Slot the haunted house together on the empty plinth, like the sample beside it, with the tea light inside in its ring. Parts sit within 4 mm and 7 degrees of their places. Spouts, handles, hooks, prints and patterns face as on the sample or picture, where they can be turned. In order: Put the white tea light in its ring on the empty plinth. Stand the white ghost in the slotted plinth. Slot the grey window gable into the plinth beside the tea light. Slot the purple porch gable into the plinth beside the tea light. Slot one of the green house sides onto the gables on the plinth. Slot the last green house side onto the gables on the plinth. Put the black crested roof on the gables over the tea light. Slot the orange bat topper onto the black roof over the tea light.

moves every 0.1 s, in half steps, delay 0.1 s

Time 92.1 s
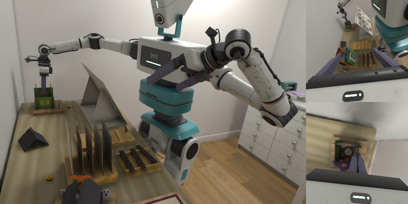C521 R343624565492600496455500590002e415541597 L514551423441561553578526557128e607558407

hold
R498524499
hold
hold
R498512499501500496500
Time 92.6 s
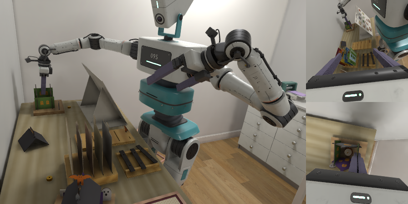C521 R343624565491599496455500590002e415541597 L514551423441561553578526557128e607558407

R498498499503500492500
R500494497
R500496497501500498500
R501502498
R501508498
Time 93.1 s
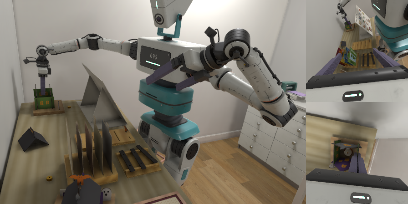C521 R342625565494600498455500590002e414542594 L513551423441561553578526557128e607558407

R501514498
R501518498
hold
hold
hold
